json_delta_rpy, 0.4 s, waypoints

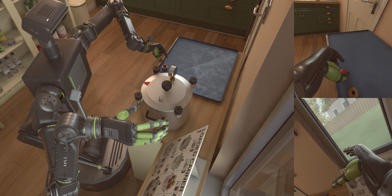R 476 -340 412, 69 68 -25, 72 -66 20, 96, tips 15 -12 123, 21 106 124, 4 106 125, -13 107 122, -28 104 102. L 492 297 91, 59 -21 -78, -34 -94 -1, 23, tips 15 -21 125, 15 -73 126, 6 -44 74, -10 -40 66, -21 -39 60. Base. Camera 525 -684 898, -10 64 -77, 99 10 -4

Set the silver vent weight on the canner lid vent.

{"right": {"position": {"x": 0.2, "y": -0.8, "z": -0.2}, "rotation": {"roll": 0.1, "pitch": 0.0, "yaw": 0.0}, "index": {"index_x": 0.0, "index_y": -0.1, "index_z": 0.0}, "ring": {"ring_x": 0.0, "ring_y": -0.1, "ring_z": 0.0}}, "left": {"position": {"x": 0.7, "y": 1.8, "z": -48.1}, "rotation": {"roll": -0.2, "pitch": 0.4, "yaw": 0.0}, "grip": 0.23, "thumb": {"thumb_x": -0.1, "thumb_y": -0.3, "thumb_z": -0.5}, "index": {"index_x": -0.1, "index_y": 0.1, "index_z": 0.0}, "middle": {"middle_x": 0.0, "middle_y": 0.1, "middle_z": -0.4}, "ring": {"ring_x": 0.0, "ring_y": 0.0, "ring_z": -0.6}, "little": {"little_x": -0.6, "little_y": -0.2, "little_z": -0.6}}}
